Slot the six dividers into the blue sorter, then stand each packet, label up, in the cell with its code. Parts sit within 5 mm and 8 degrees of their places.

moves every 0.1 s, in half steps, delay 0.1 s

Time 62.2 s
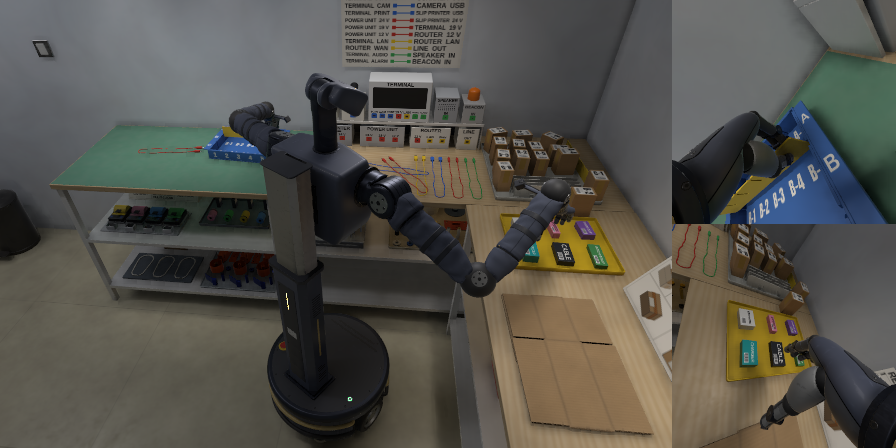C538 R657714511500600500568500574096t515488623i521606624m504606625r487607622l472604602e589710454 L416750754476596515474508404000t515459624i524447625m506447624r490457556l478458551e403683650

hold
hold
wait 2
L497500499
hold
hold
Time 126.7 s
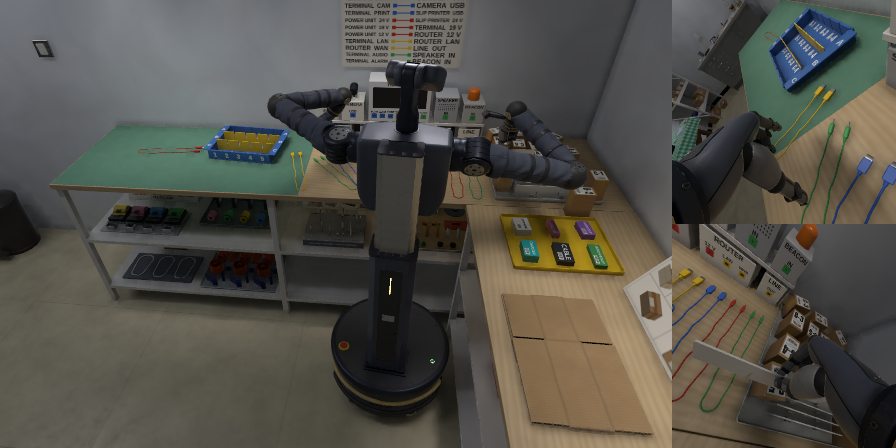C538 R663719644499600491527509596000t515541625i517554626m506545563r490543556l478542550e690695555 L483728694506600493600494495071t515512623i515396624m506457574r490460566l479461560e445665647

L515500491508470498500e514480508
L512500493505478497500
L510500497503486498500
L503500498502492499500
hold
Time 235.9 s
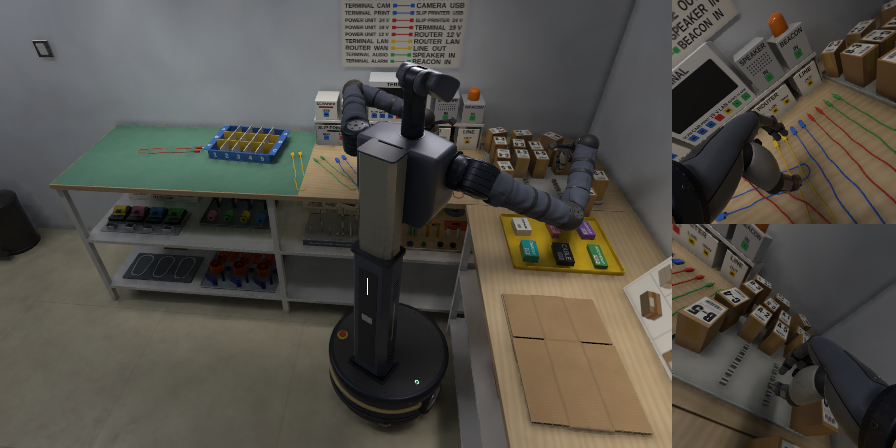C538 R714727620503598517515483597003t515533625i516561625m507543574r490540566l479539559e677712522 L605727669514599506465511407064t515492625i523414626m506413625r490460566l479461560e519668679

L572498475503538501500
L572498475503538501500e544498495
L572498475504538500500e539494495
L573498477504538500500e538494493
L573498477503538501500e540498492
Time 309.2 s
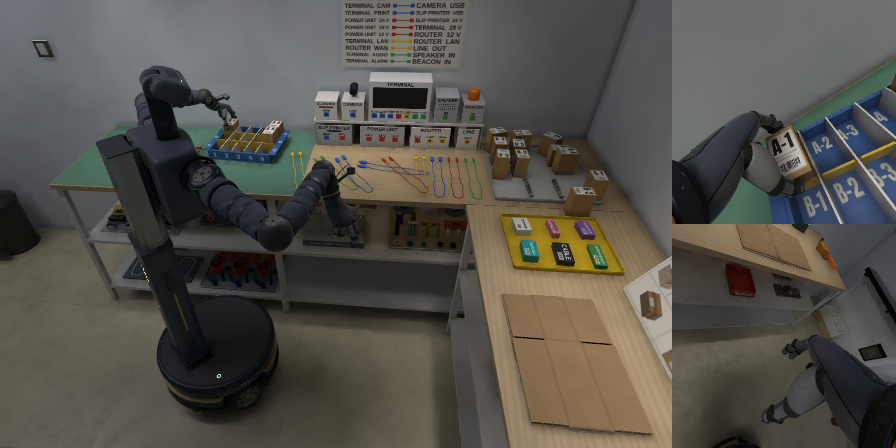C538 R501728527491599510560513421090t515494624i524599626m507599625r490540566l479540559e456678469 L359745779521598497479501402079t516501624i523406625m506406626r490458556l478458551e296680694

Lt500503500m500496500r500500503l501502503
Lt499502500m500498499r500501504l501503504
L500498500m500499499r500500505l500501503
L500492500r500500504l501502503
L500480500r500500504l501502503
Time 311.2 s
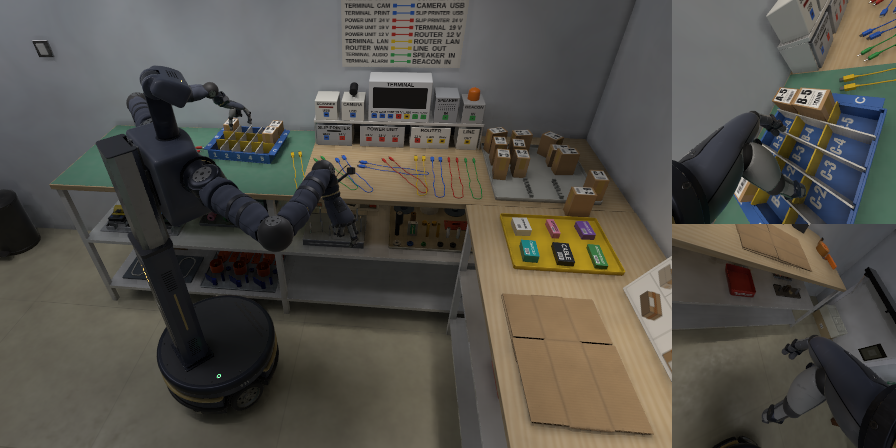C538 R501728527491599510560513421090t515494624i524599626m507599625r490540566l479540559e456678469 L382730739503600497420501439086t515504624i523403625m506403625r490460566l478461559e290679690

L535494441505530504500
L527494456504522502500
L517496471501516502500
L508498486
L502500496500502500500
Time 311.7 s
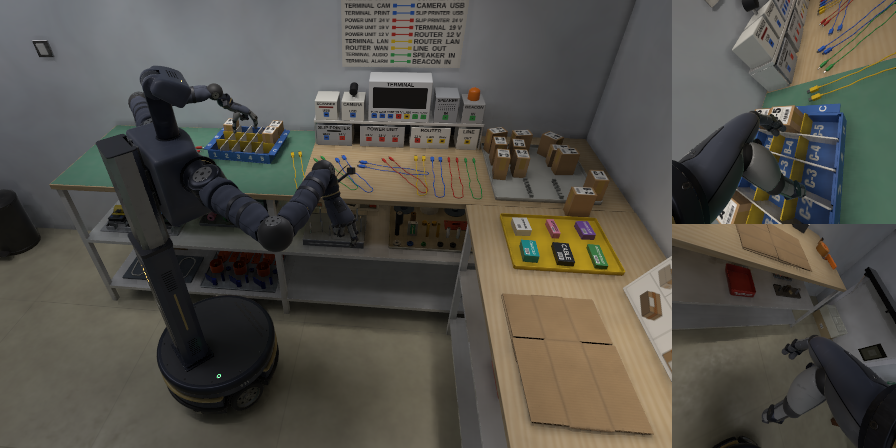C538 R501728527491599510560513421090t515494624i524599626m507599625r490540566l479540559e456678469 L388729729500600500411500455086t515504624i523403625m506403625r490460566l478461559e291679691

hold
hold
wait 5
B500500497
B500500488
L500500500 B500500476
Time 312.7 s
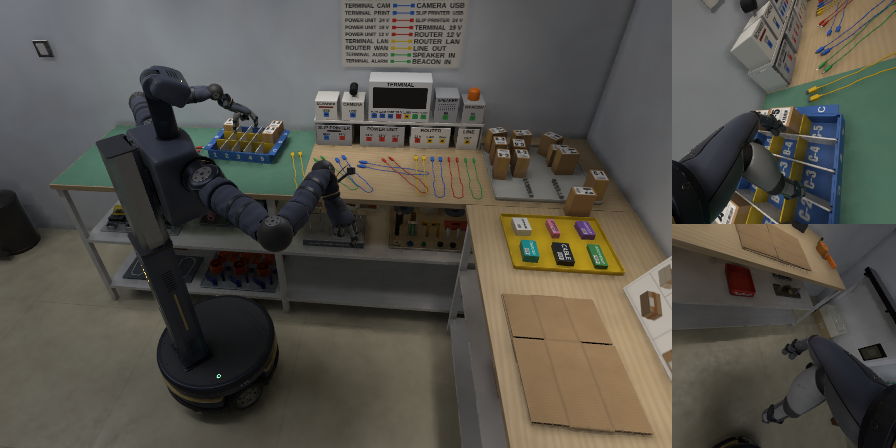C538 R500728526491599510559513420090t515494624i524599626m507599625r490540566l479540559e455678468 L390729729500600500410500456086t515504624i523403625m506403625r490460566l478461559e293679692

R501500497 L502500499 B500500463
L503500498 B500500452
R500500496 B500500442
B500500434
R499500498 L502500499 B500500428
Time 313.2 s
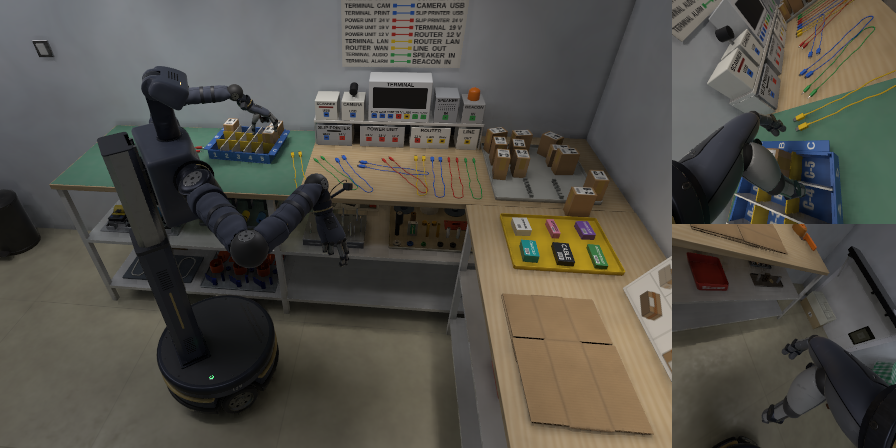C538 R491728499493599511544513411090t515494624i524599626m507599625r490540566l479540559e435678451 L420729719500600500404500474086t515504624i523403625m506403625r490460566l478461559e318679701

B500500424
B500500422
B500500421
B500500423
B500500428
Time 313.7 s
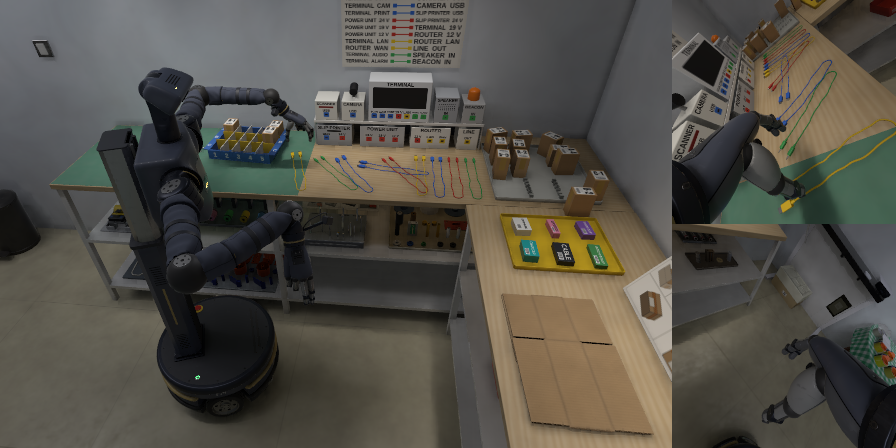C538 R467728462497599513517513402090t515494624i524599626m507599625r490540566l479540559e400678432 L462729693500600500400500502086t515504624i523403625m506403625r490460566l478461559e358679705

B500500434
B500500442
B500500452
L498500501 B500500463
R501500502 B500500475
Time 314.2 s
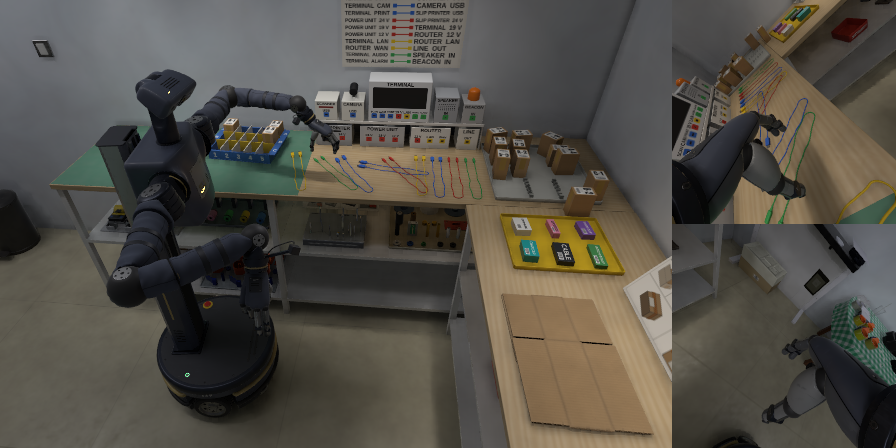C538 R444728441499599514497514401090t515494624i524599626m507599625r490540566l479540559e372678425 L485729669500600500402500522086t515504624i523403625m506403625r490460566l478461559e386679701

L498500504 B500500488
R502498503 L498500504 B502500497
R502498503 L498500504 B507500501
B513500501
B519500501
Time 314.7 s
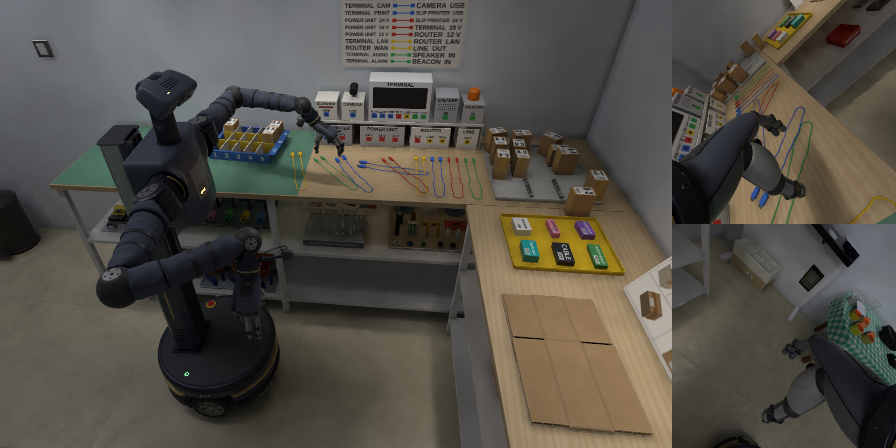C538 R444727440500599513495513401090t515494624i524599626m507599625r490540566l479540559e373678424 L489729666500600500403500524086t515504624i523403625m506403625r490460566l478461559e391679700

B525500501
B531500501
B537500501
B542500501
B547500501
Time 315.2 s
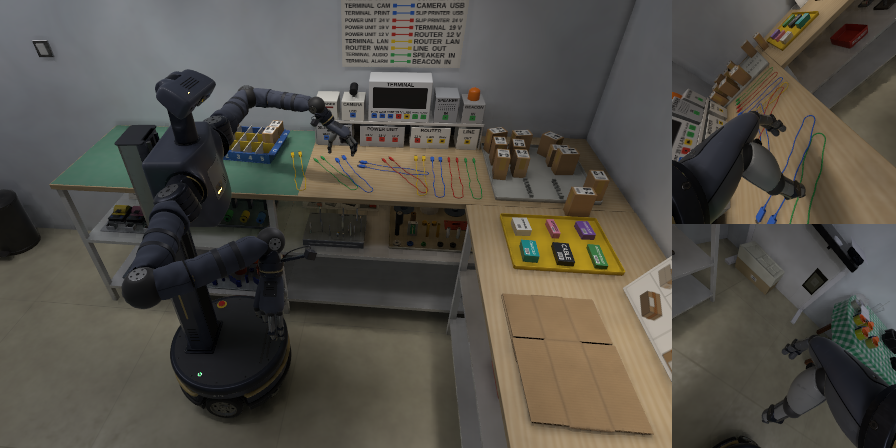C538 R462727439500599513495513401090t515494624i524599626m507599625r490540566l479540559e390678423 L506729666500600500403500524086t515504624i523403625m506403625r490460566l478461559e408679699

B552500500
B556500500
B560500501
B564500501
B568500501
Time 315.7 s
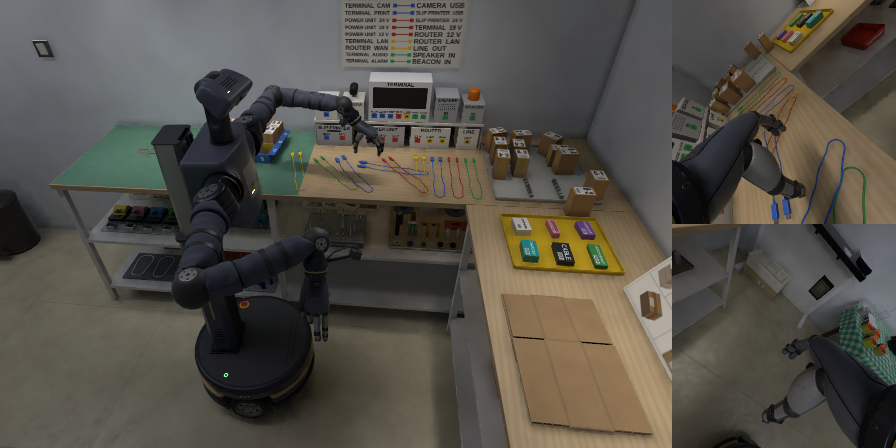C538 R492727438500599513495513401090t515494624i524599626m507599625r490540566l479540559e421678422 L536729665500600500403500523086t515504624i523403625m506403625r490460566l478461559e438679698

B570500501
B572500502
B573500501
B575500501
B575500501
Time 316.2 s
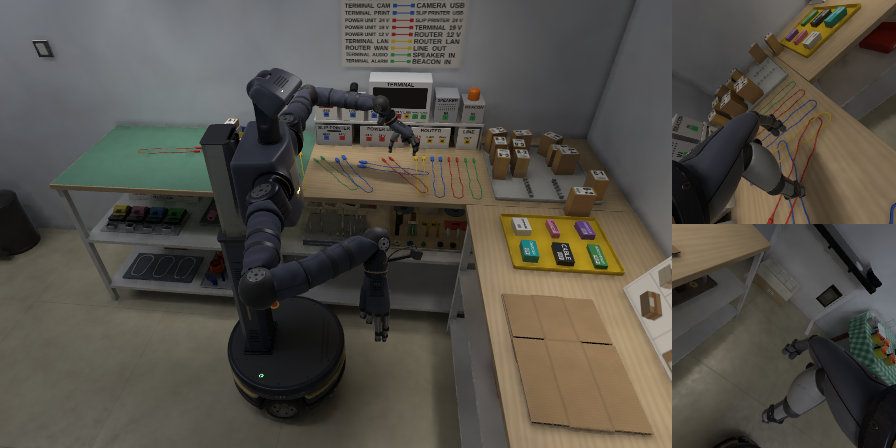C538 R531727436500599513496513401090t515494624i524599626m507599625r490540566l479540559e460678421 L575729664500600500403500523086t515504624i523403625m506403625r490460566l478461559e476679697

B576500502
B575500501
B574500501
B573500501
B571500501
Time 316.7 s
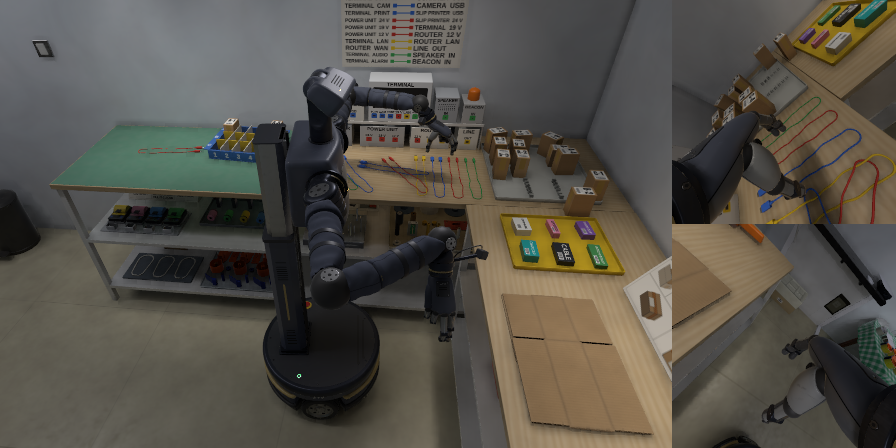C538 R572728435499599513496513401090t515494624i524599626m507599625r490540566l479540559e500678419 L614729663500600500403500523086t515504624i523403625m506403625r490460566l478461559e515679695

B568500501
B565500501
B562500501
B559500501
B554500501
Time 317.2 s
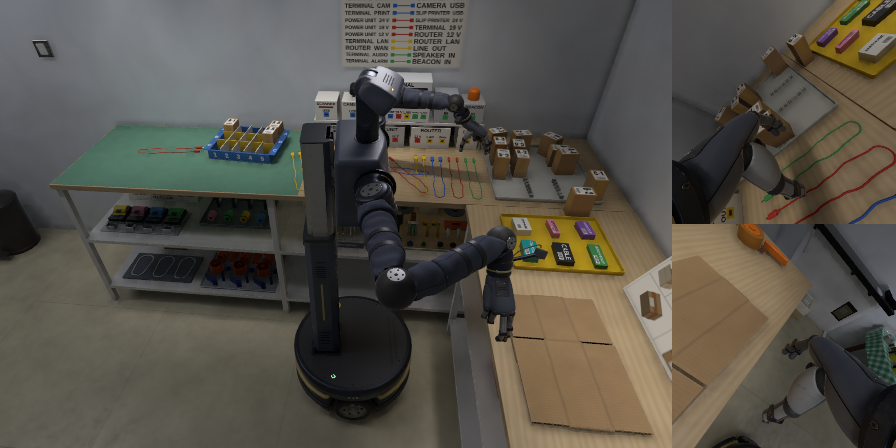C538 R606728434499599513496513401090t515494624i524599626m507599625r490540566l479540559e535678418 L648729662500600500403500522086t515504624i523403625m506403625r490460566l478461559e549679694

B549500501
B544500501
B540500501
B534500501
B528500500
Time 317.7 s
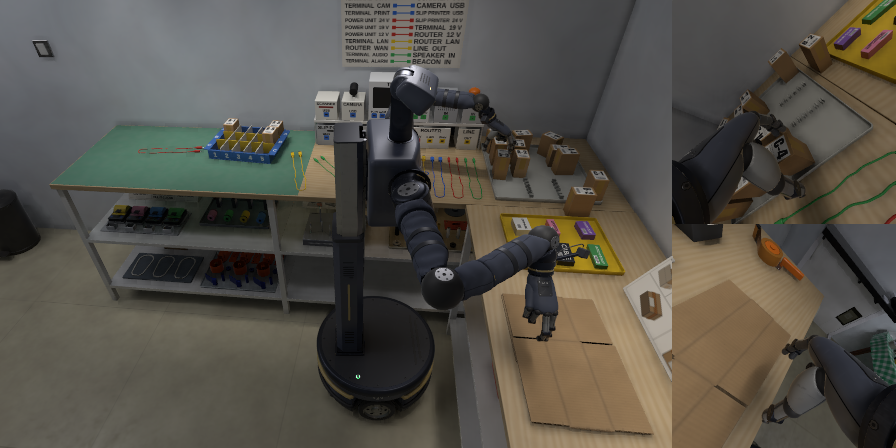C538 R630728434499599513497513401090t515494624i524599626m507599625r490540566l479540559e558678417 L671729662500600500402500522086t515504624i523403625m506403625r490460566l478461559e571679694

B522500500
B516500500
B509500500
hold
hold
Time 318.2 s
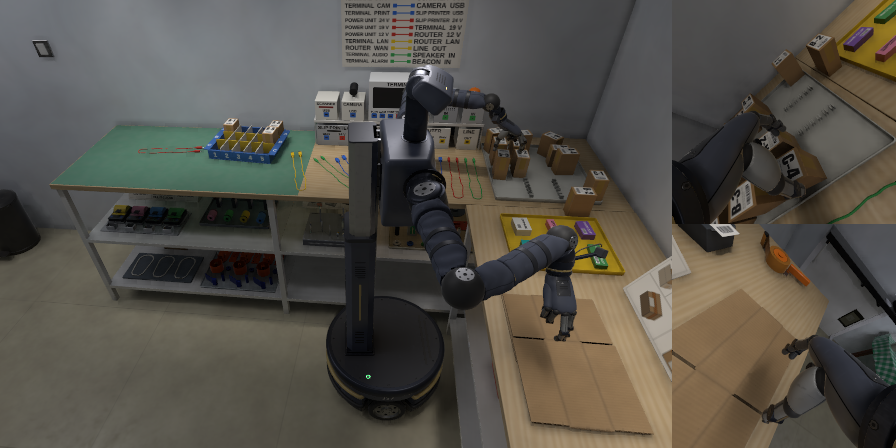C538 R637728434499599513497513401090t515494624i524599626m507599625r490540566l479540559e566678417 L678729662500600500402500522086t515504624i523403625m506403625r490460566l478461559e579679693

L498498501t500498500i501502500m500501500
L507498512t500490500i501510500m500509500
L520500525t500496500i500502500m500502500
L535498546t500488501i499505501m500506500r500500499l500500499
L547496562t500495500i500505500m500505500r500500501l500500501
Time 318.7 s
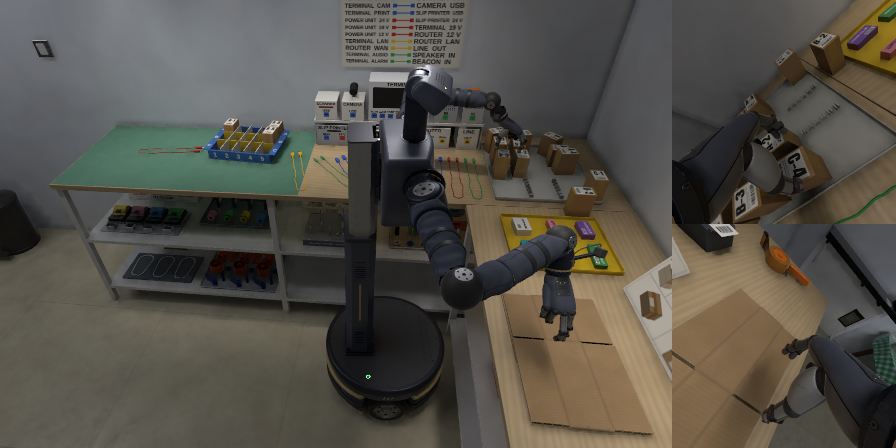C538 R637728434499599513497513401090t515494624i524599626m507599625r490540566l479540559e566678417 L682729667500600500402500522073t515497625i524408626m506408625r490460565l478461559e581678693

L555494574i500504500m500505500r500500501
L558494580i500503499m500504500
L559494581t500494500i500502500m500504500r500500499l501500499
L558496580502502499500t500485499i500507500m500508499r500500497l501500497
L556494576t500501500i501500500m499500500r500501500l501500500
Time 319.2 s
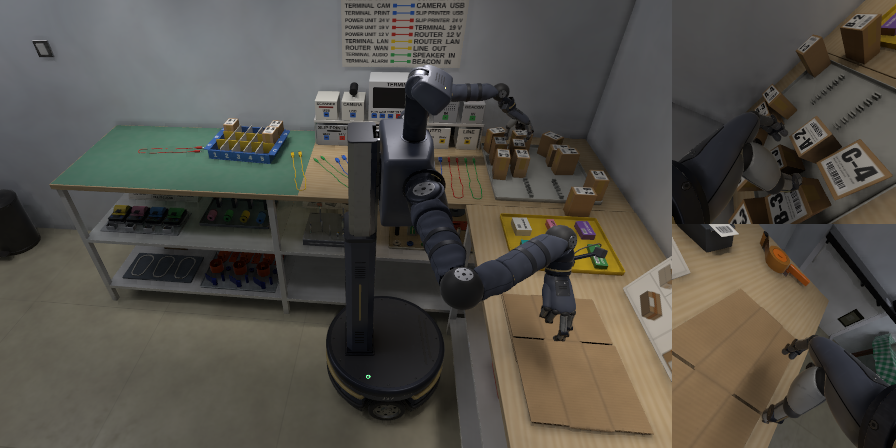C538 R637728434499599513497513401090t515494624i524599626m507599625r490540566l479540559e566678417 L697727687500600500403500523055t515486624i524416625m506417625r490460565l479461559e595679689

L552494569i500498500m500498500r500500501l500500501
L539496553
L526498536
L511498519m500499500
hold
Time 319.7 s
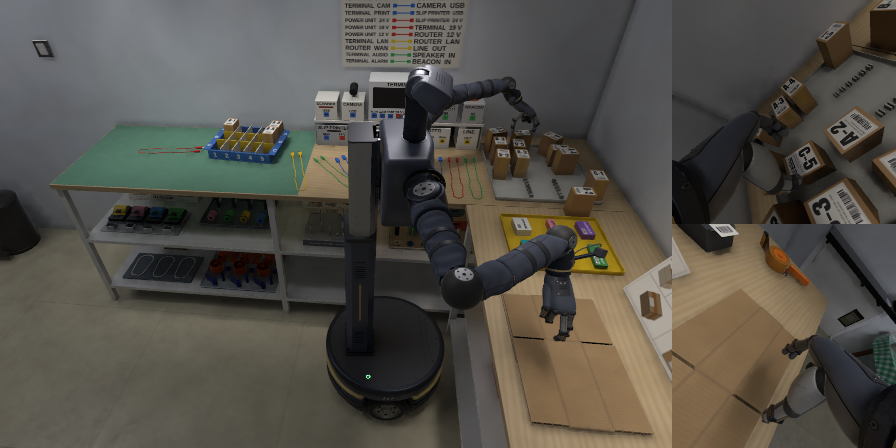C538 R637728434499599513497513401090t515494624i524599626m507599625r490540566l479540559e566678417 L706727700500600500403500523062t515492624i524414625m506415625r490460566l479461560e609679682

L499498503500500500500
hold
hold
hold
hold
hold
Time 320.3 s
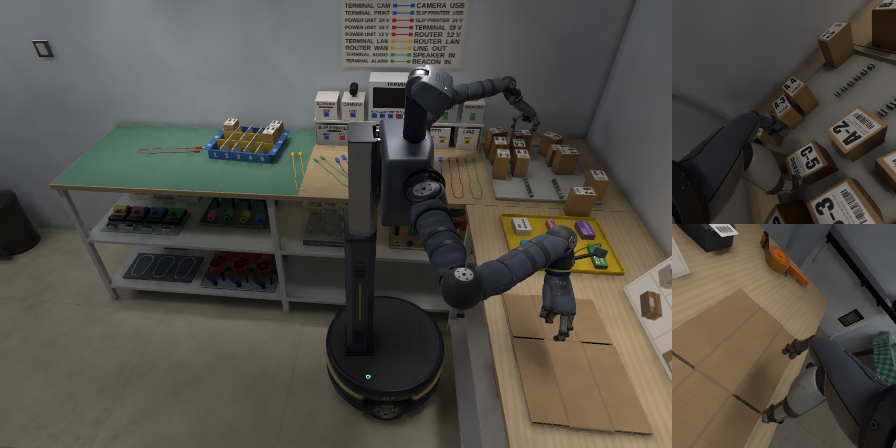C538 R637728434499599513497513401090t515494624i524599626m507599625r490540566l479540559e566678417 L706726700500600500403500523063t515492624i524414625m506414625r490460566l479461560e609679681

L500500500
hold
L501500502
hold
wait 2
L498512501e498498504
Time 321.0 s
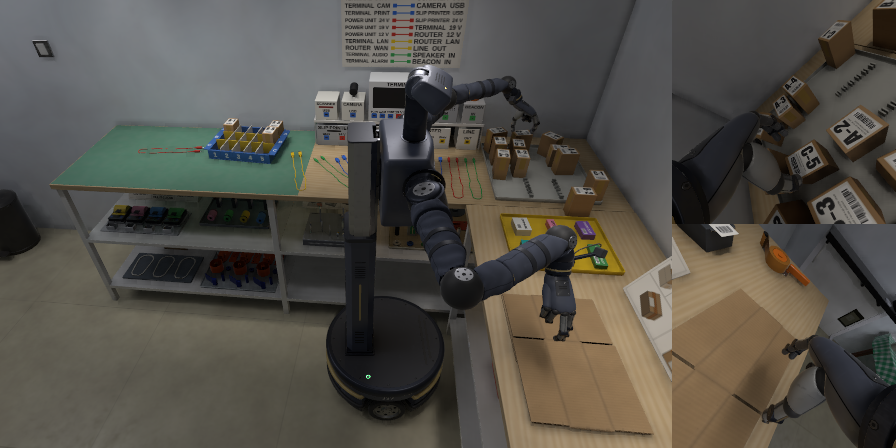C538 R637728434499599513497513401090t515494624i524599626m507599625r490540566l479540559e566678417 L706726700500600500403500523063t515492624i524414625m506414625r490460566l479461560e609679681

L498526501
L498540501
L498550501
L498554501
L500550500
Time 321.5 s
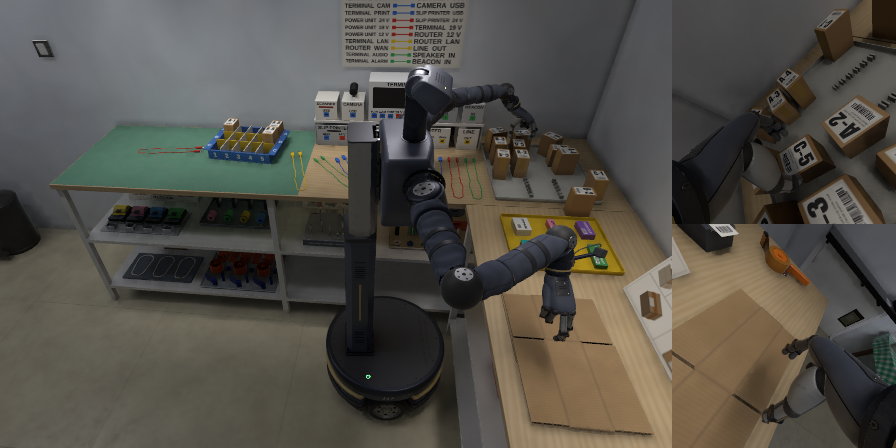C538 R637728434499599513497513401090t515494624i524599626m507599625r490540566l479540559e566678417 L706737700500600500403500523063t515492624i524414625m506414625r490460566l479461560e609683681

L500542500
L500532500
L500522500
L499514498
hold
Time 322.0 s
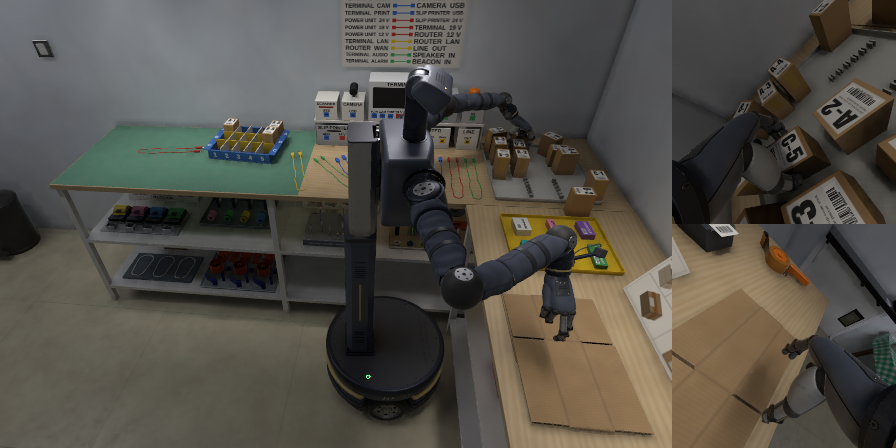C538 R637728434499599513497513401090t515494624i524599626m507599625r490540566l479540559e566678417 L706745700500600500403500523063t515492624i524414625m506414625r490460566l479461560e610686680

hold
hold
Lt500495500i500505500m500505500
hold
Li500505500m500505500
Lt500496500i500505500m500505500
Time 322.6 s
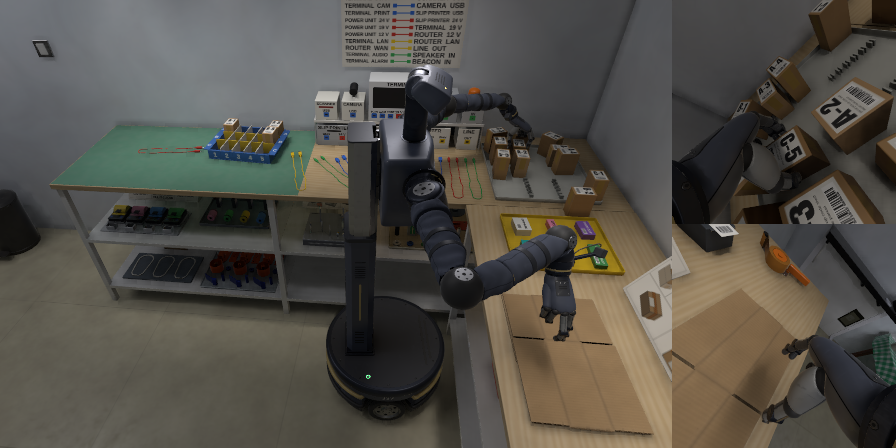C538 R637728434499599513497513401090t515494624i524599626m507599625r490540566l479540559e566678417 L706745700500600500403500523054t516488624i524419625m506419625r490460566l479461560e610687680

Lt499496500i500505500m500505500
Lt500501500i500501500m501500500
Lt500491499i500503499m500503499r500500499l500500499
Lt501481497i499507499m500507498r500500497l500500497
Lt502474495i499511498m499511497l501500497
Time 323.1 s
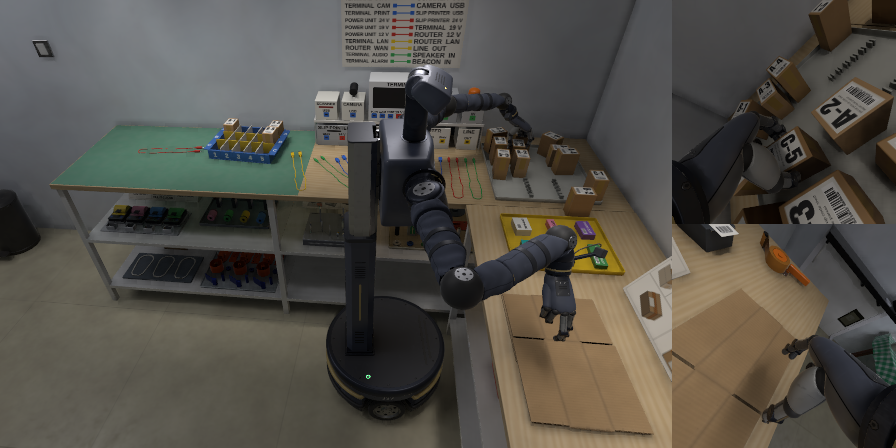C538 R637728434499599513497513401090t515494624i524599626m507599625r490540566l479540559e566678417 L705745700500600500403500523049t515486624i524421625m506421625r490460565l478461558e610687680

Lt502476496i499511499r500500497
Lt502476495i499514498m499513497r500500497l501499498
Ll501500498
Lr500500497l500500498
L500498500r500500497l500500498
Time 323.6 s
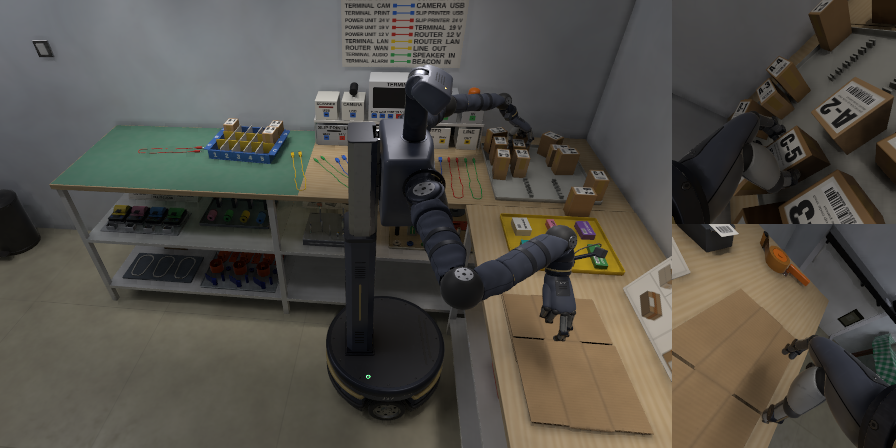C538 R637728434499599513497513401090t515494624i524599626m507599625r490540566l479540559e566678417 L706745700500600500403500523048t516484624i523422625m506422625r490460561l479460555e610687680

L500492500
L500484500r500499497l500499498
L500466500
L500444500
L500422500t501475495r499499499l500499499e491462505
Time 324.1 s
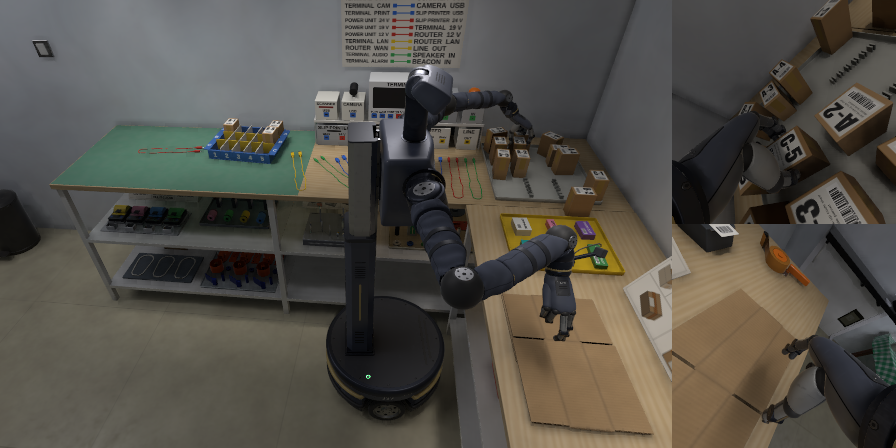C538 R637728434499599513497513401090t515494624i524599626m507599625r490540566l479540559e566678417 L706739701500600500403500523048t516484624i523422625m506422625r490459557l479459552e609684681

L499408498
L495406496
L490412487r500498499
L480428470
L467448450
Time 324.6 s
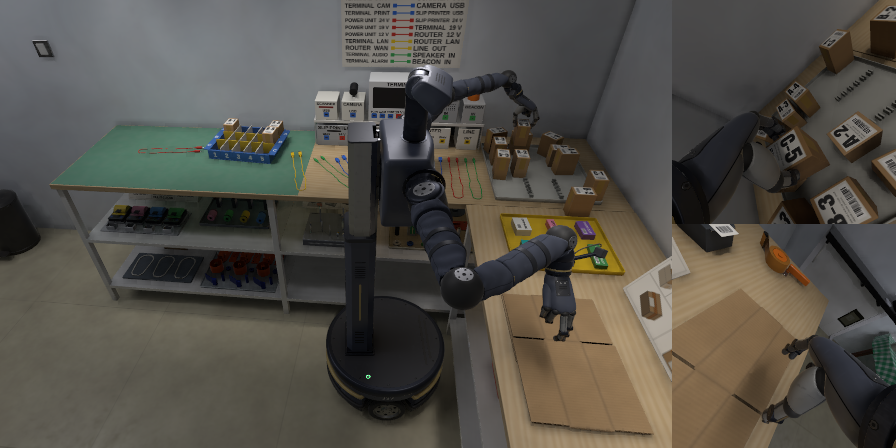C538 R637728434499599513497513401090t515494624i524599626m507599625r490540566l479540559e566678417 L704716697500600500403500523048t515484624i523422625m506422625r490457556l478458551e605675684

L453468430
L447478417
L443486411
L442492409
L440496410
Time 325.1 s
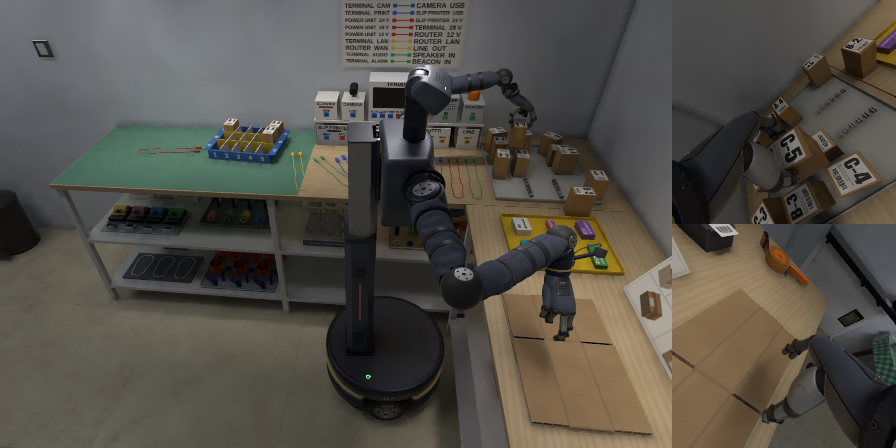C538 R637728434499599513497513401090t515494624i524599626m507599625r490540566l479540559e566678417 L690711676500600500403500523048t515484624i523422625m506422625r490457556l478458551e589675691

L440496410
L440498410
L442500409
L444500412
L445500417
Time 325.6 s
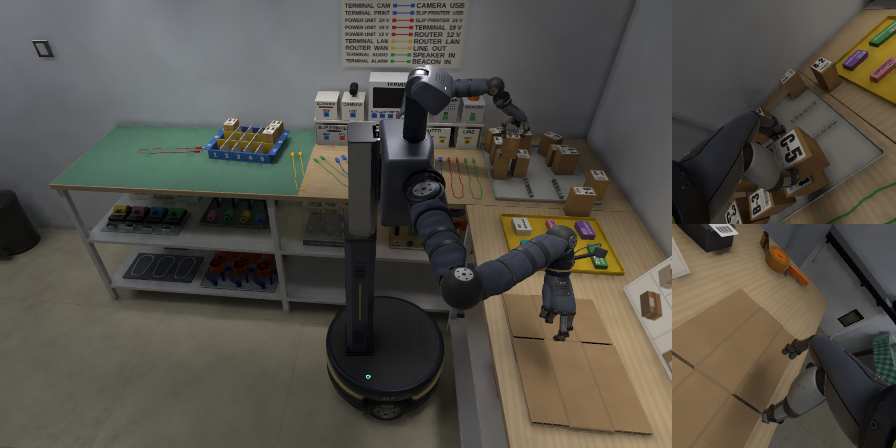C538 R637728434499599513497513401090t515494624i524599626m507599625r490540566l479540559e566678417 L674711652501600500403501523048t515484624i523422625m506422625r490457556l478458551e580677693

L453500430
L467498450
L482498471
L493500488
hold
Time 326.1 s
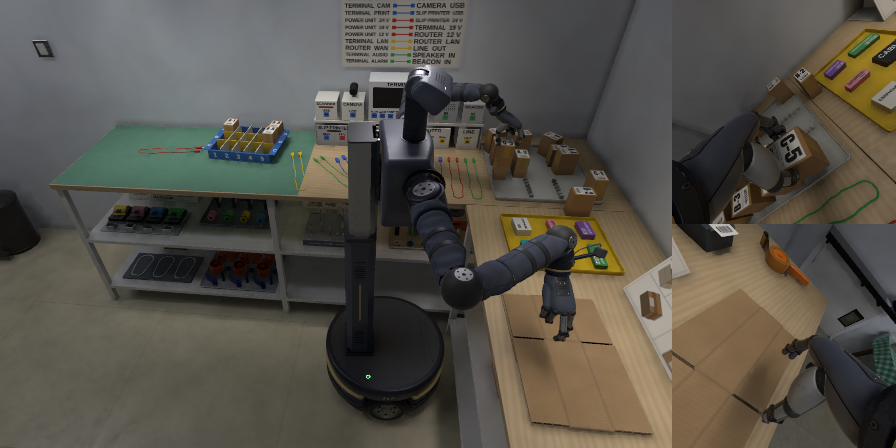C538 R637728434499599513497513401090t515494624i524599626m507599625r490540566l479540559e566678417 L667711641500600500403500523048t515484624i523422625m506422625r490457556l478458551e579677693

hold
hold
B501500502
B501500507
B500500515
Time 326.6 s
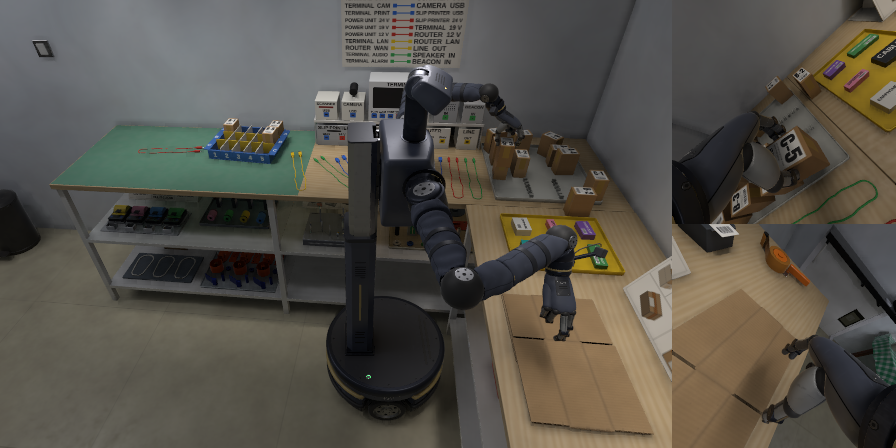C538 R638728434499599513497513401090t515494624i524599626m507599625r490540566l479540559e567678417 L666711641500600500403500523048t515484624i523422625m506422625r490457556l478458551e578677694

B500500524
R499498503 B500500531
B500500538
L499498503 B500500545
B500500552
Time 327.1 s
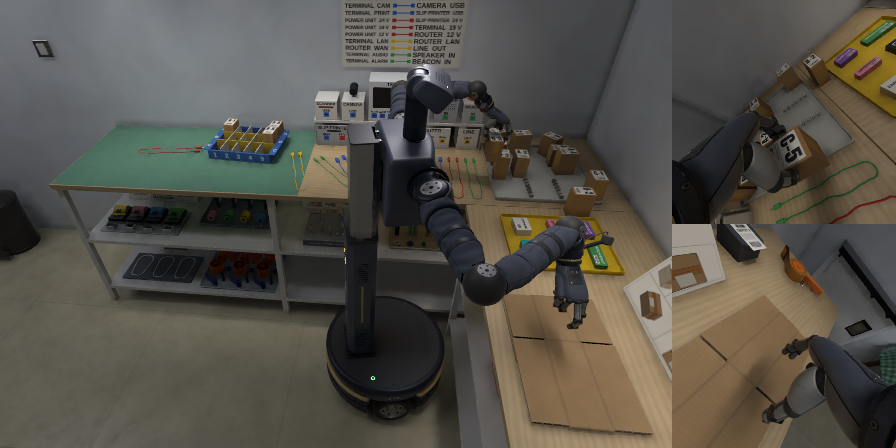C538 R652728447498599513509513401090t515494624i524599626m507599625r490540566l479540559e584678421 L655711656500600500401500511048t515484624i523422625m506422625r490457556l478458551e561677697

R501500502 L498498501500498500500 B500500558
B500500564
L498500501 B500500569
B500500573
B500500577
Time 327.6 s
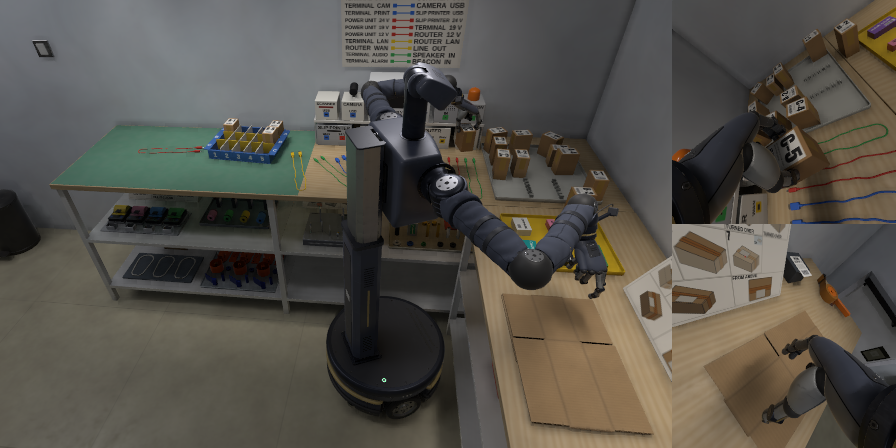C538 R675728476495599512533513406090t515494624i524599626m507599625r490540566l479540559e615678434 L628711679500600500401500486048t515484624i523422625m506422625r490457556l478458551e527677696

B500500580
B500500583
R500500500 B500500585
L497498499 B500500586
B500500586
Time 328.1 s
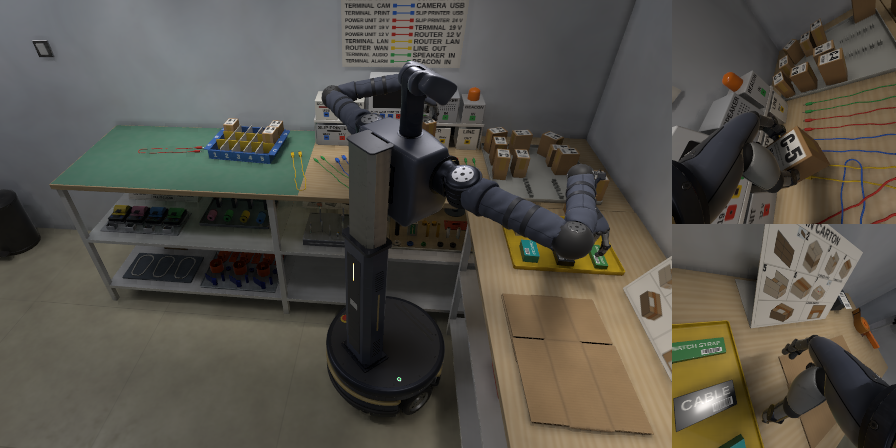C538 R694728519491599510559513421090t515494624i524599626m507599625r490540566l479540559e649678461 L587711699500600500410500456048t515484624i523422625m506422625r490457556l478458551e485677684

B500500585
B500500584
B500500582
B500500580
B500500576
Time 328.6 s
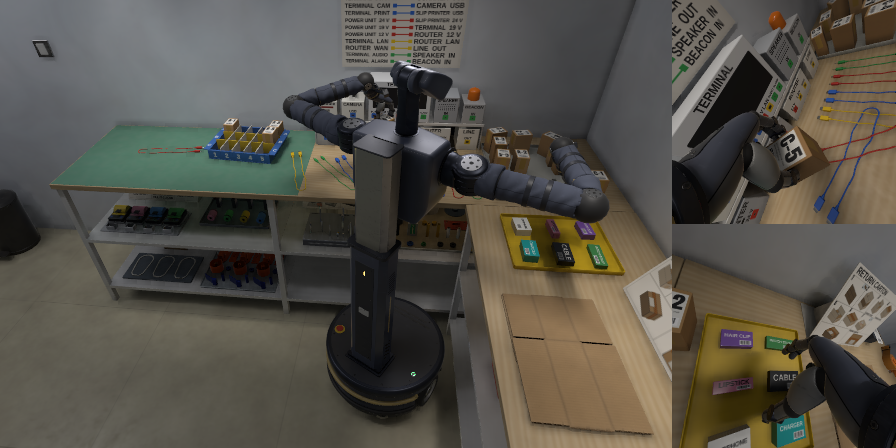C538 R698728566488599507581513442090t515494624i524599626m507599625r490540566l479540559e673678497 L541711705500600500427500431048t515484624i523422625m506422625r490457556l478458551e449677660

L502498499 B500500572
B500500567
B500500561
B500500555
B500500549
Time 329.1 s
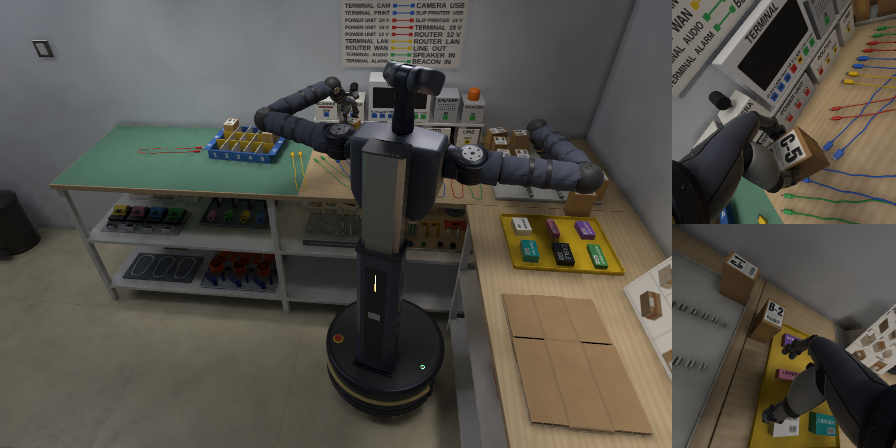C538 R691728602487599504592513463090t515494624i524599626m507599625r490540566l479540559e683678530 L506711700500600500446500416048t515484624i523422625m506422625r490457556l478458551e427677634

R501500497 B500500543
L502498499 B500500536
L503498501 B500500528
B500500520
R502500499 B500500512
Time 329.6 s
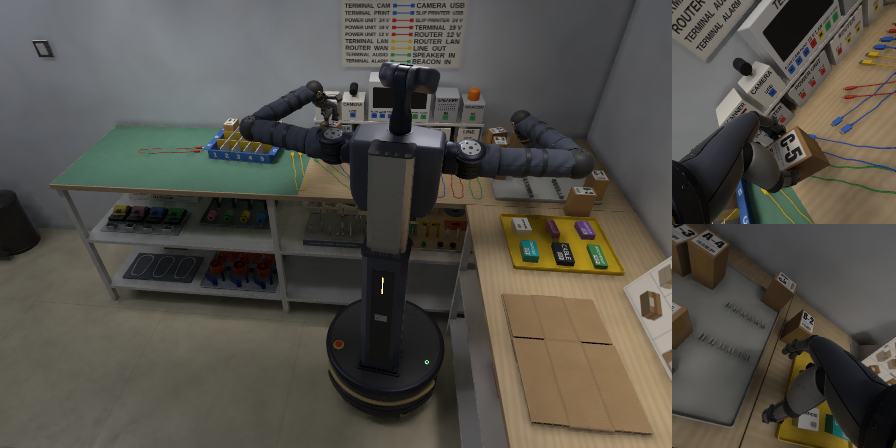C538 R684728620487599502596513475090t515494624i524599626m507599625r490540566l479540559e685678547 L489711694500600500457500410048t515484624i523422625m506422625r490457556l478458551e419677620

R502500496 L503498501
hold
hold
hold
L499500498
hold
